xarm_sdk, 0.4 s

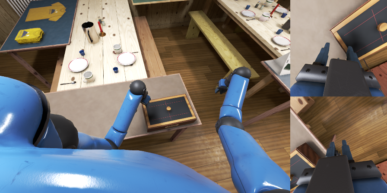R 688 -327 162, 17 1 -98, 8 -100 0, 22. L 444 140 172, 18 -5 -98, -27 -96 0, 52. Base. Camera 95 21 867, 49 15 -86, 29 -96 0
right.set_servo_cartesian([687.6, -326.8, 162.2, 179.9, -10.0, 4.8])
right.set_gripper_position(196)
left.set_servo_cartesian([443.7, 139.9, 172.3, -179.8, -10.9, -15.7])
left.set_gripper_position(472)
base.move(0.0, 0.0, 0.0)

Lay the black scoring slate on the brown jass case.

right.set_servo_cartesian([687.7, -327.0, 162.0, 179.9, -10.0, 4.8])
left.set_servo_cartesian([443.6, 142.1, 173.3, -179.6, -10.8, -15.7])
base.move(0.0, 0.1, 0.0)
